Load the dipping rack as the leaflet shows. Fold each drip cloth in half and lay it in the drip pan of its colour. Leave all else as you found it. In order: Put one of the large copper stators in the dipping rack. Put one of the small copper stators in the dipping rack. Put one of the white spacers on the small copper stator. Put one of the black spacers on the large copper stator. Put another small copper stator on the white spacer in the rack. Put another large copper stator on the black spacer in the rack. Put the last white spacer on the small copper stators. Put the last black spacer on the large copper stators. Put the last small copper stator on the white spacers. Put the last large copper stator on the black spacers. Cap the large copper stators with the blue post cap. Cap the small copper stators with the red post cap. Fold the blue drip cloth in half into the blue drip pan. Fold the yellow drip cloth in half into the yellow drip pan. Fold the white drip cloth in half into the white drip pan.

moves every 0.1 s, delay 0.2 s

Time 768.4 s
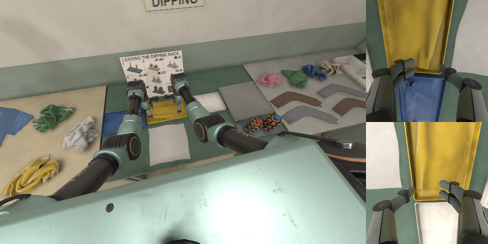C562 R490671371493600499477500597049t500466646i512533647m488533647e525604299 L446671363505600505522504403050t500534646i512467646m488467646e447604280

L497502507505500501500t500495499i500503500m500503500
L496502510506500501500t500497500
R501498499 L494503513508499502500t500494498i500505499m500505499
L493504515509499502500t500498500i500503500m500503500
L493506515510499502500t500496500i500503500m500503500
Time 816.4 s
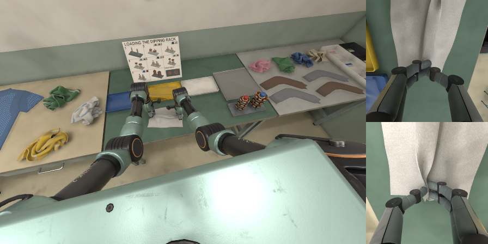C562 R493688364495600500481499598000t500492642i512508644m488510645e526610293 L449673359505600501517500401000t500501642i512501642m488493647e449605279

R500490502 L499498500
R500489503500499501500 L499498501500499499500
R500488503
R501488504500498501500 L499498500500498499500
R500488504
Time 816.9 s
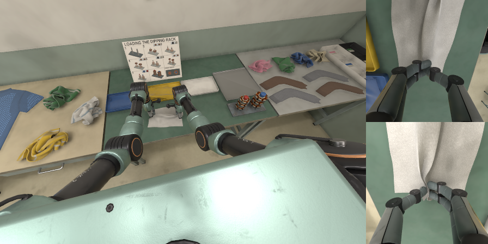C562 R493684365494600500481499598000t500492642i512508644m488510645e526609294 L448672360505600501518500402000t500500642i512501642m488493647e448604280

R500488503499499500500 L499498499501498500500
R499488503499499500500 L500498499
R500489503499498501500 L500498499500499500500
R500490503 L499498500500499499500
R500491503500499501500
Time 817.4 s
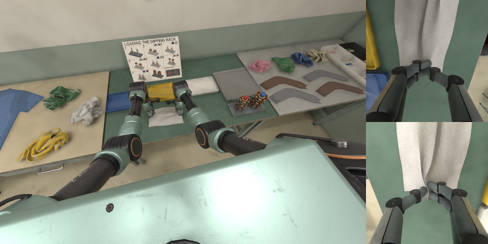C562 R493678368493600499478500598000t500492642i512508644m488510645e526608296 L448672360506600502521500402000t500500642i512501642m488493647e448605280

R500493501 L499498499500499500500
L500498499500499500500
R500498499
hold
R500498499
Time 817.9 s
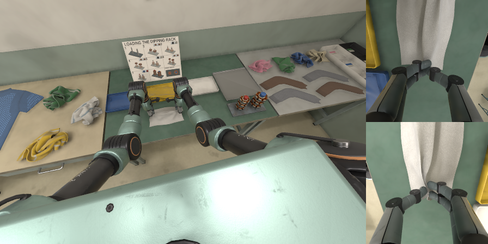C562 R493676369492600498477500597000t500492642i512508644m488510645e526607297 L448672361506600501522500403000t500500642i512501642m488493647e448604280

hold
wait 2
R501497499500499500500t500510496m500491497 L501497498t500492496i500504499m500513494
R500494499499499500500t500508497i500494498m500492497 L501495498499500500500t500493497i500503500m500512495
R500489499498500499500 L500493497498500499500t500494498i500502500
R500486498497500499500m500492497 L500490496497500499500
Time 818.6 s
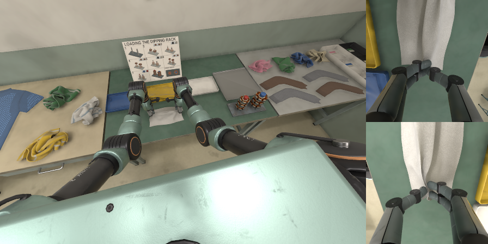C562 R492675369492600498476500597000t500492643i512508644m488510645e526607297 L448671361506600501522500403000t500500642i512501643m488493647e448604280

R500483498497500499500t500507497i500494498 L499487495497500499500
R499480498496500499500 L500485495496501499500
R499479498495500499500 L500485495495501499500
R500480497495499499500 L501485495495500499500m500512495
R501481496495499499500m500493498 L501483494495500499500
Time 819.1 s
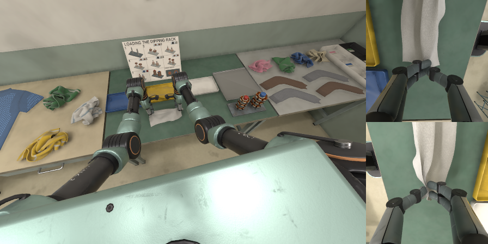C562 R492667368494600492476506597000t500492643i512508645m488510645e525603300 L448666359508600495521494403000t500500642i512500644m488493647e447602282

R501481494495500499500 L500481494495500499500
R501481494495500499500 L501481494495501499500
R501481494494499499500 L501481493494501499500
R502482495494499498500 L502481494494500498500
R503481496494500498500 L502481495494500498500
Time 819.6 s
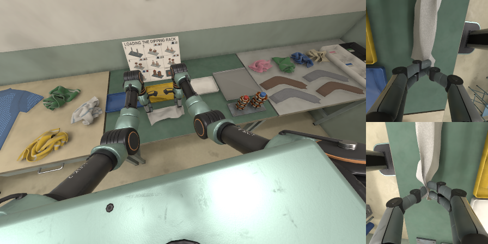C562 R492658366496598483476515596000t500492643i512508645m488510646e524600303 L448657356510599486521484403000t500500642i512500644m488493648e447600285

R503482495495500499500 L502483495495500499500
R502484494496500499500 L502485495496501499500
R502489495497500499500m500493497 L501489495497500499500
R501493497 L500492496498500500500
R501496498499500500500 L500496498
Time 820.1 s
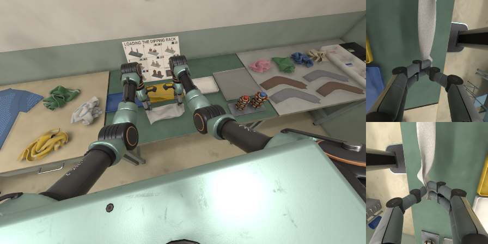C562 R493649364498597474476525594000t500492643i512508645m488510646e524597305 L449649354512597477520475405000t500500642i512500644m488493648e446596287

hold
hold
R500499499
hold
hold
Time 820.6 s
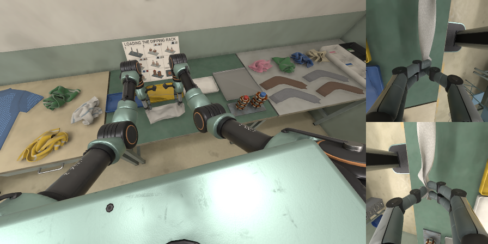C562 R493648364498596473476526594000t500492643i512508645m488510646e524596306 L449648354512596476520474405000t500500642i512500644m488493648e446596288

hold
hold
hold
hold
hold
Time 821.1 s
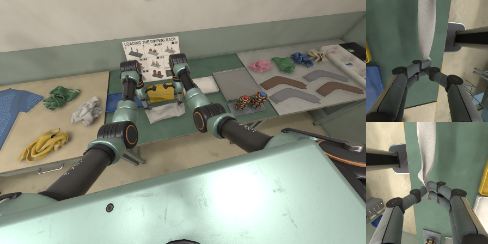C562 R493648364498596473476526594000t500492643i512508645m488510646e524596306 L449648354512596476520474405000t500500642i512500644m488493648e446596288

hold
hold
hold
hold
hold
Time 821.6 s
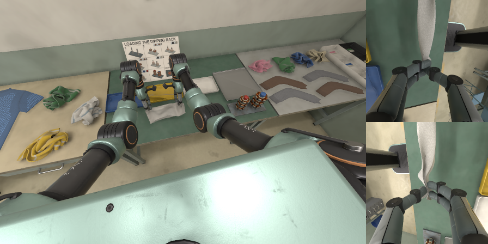C562 R493648364498596473476526594000t500492643i512508645m488510646e524596306 L449648354512596476520474405000t500500642i512500644m488493648e446596288

hold
hold
hold
hold
hold
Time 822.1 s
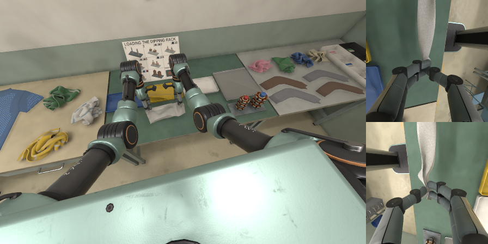C562 R493648364498596473476526594000t500492643i512508645m488510646e524596306 L449648354512596476520474405000t500500642i512500644m488493648e446596288

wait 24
B503495500
B508486500
B515476500
B520467500
B525459500
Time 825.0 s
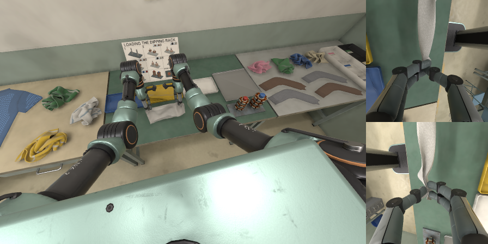C561 R494648365499596474476525594000t500492643i512508645m488510646e526596308 L449648355512596477520474405000t500500642i512500644m488493648e448596290

B528452500
B532446500
B534443501
B536440501
B536440500
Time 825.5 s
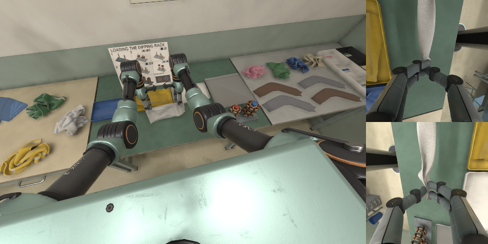C562 R493648364499596473476526594000t500492643i512508645m488510646e524596307 L449648354512596476520474405000t500500642i512500644m488493648e446596288

B536440500
B534443500
B531447500
B529452500
B525458500
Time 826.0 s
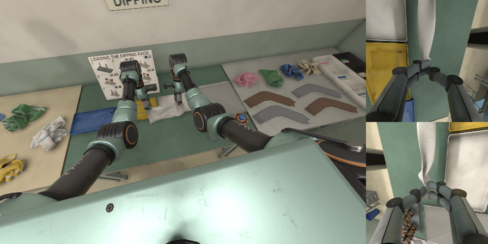C562 R493648363498596473476526593000t500492643i512508645m488510646e523596305 L448648353512596476520474406000t500500642i512500644m488493648e445596287

B520467500
B515475500
B510484500
hold
hold
